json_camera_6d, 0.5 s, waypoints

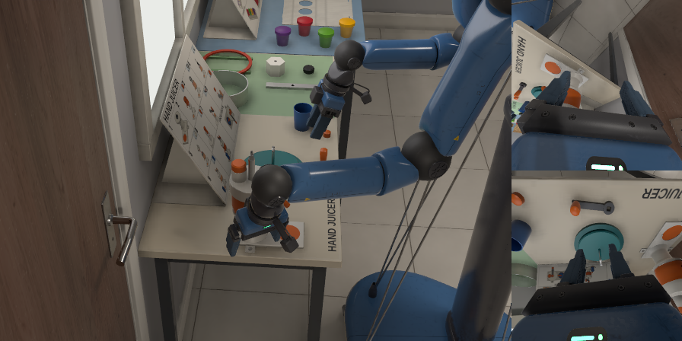R 154 -110 1838, -34 76 55, 13 62 -77, 44. L -5 148 1479, -15 54 83, -90 27 -34, 92. Base. Camera 1984, 1 -78 -63
{"right": {"position": [0.154, -0.110, 1.838], "rotation": [0.933, 0.191, 0.304, 0.125, 0.619, -0.775], "gripper": 0.044}, "left": {"position": [-0.005, 0.148, 1.479], "rotation": [0.410, 0.796, -0.446, -0.899, 0.271, -0.343], "gripper": 0.092}, "base": [0.000, 0.000, 0.000]}

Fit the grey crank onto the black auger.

{"right": {"position": [0.188, -0.075, 1.916], "rotation": [0.929, 0.192, 0.318, 0.137, 0.620, -0.773], "gripper": 0.044}, "left": {"position": [-0.005, 0.148, 1.479], "rotation": [0.410, 0.795, -0.447, -0.899, 0.271, -0.343], "gripper": 0.092}, "base": [0.000, 0.000, 0.000]}
